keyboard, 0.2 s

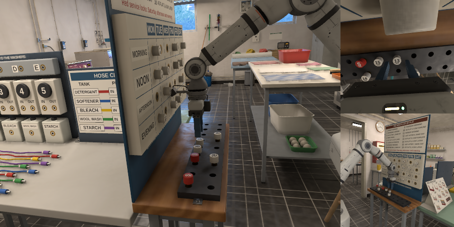R 80 318 825, 1 100 -1, 25 0 97, 44. Camera 1249, -2 28 96, 100 7 0

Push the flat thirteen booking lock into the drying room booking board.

> d1 f17 s1
